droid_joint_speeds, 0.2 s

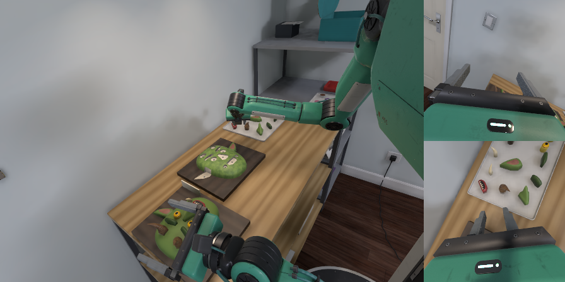R joints 0 28 11 94 -8 -91 -103, 463 -627 112, 3 -60 -80, -100 -4 0, 40. L joints -5 9 -22 118 -13 -25 -147, 576 92 285, 95 -30 -7, -27 -93 23, 110. Torso joints 854. Base. Camera 374 339 688, 20 -80 -57, -98 -16 -13

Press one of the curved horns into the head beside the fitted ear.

[-0.31, 0.33, 0.33, -0.21, 0.45, 0.64, -0.45, 0.64, 0.00, 0.00, 0.00, -0.01, 0.00, 0.02, 0.00, 0.00, 0.005, 0.000, 0.000, 0.00]
